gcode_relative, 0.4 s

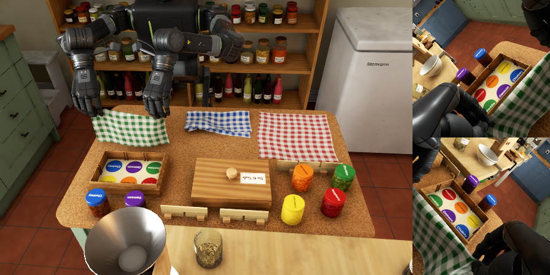R 696 -105 1004, -1 0 -100, 97 26 -1, 0, tips 17 44 122, 23 59 126, 3 56 125, -12 52 122, -28 53 109. L 697 85 1004, 0 0 -100, -97 26 0, 0, tips 16 -49 119, 22 -53 125, 4 -52 124, -13 -48 122, -28 -50 109. Base. Camera 1470 339 1590, -75 -10 -66, -10 99 -3

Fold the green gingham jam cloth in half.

T1 G91 G1 X5.1 Y-2.2 Z-3.4 A0.4 B-1.3 C-1.4 S0.0
T2 G91 G1 X4.4 Y-0.6 Z-3.6 A0.0 B-0.7 C0.8 S0.4
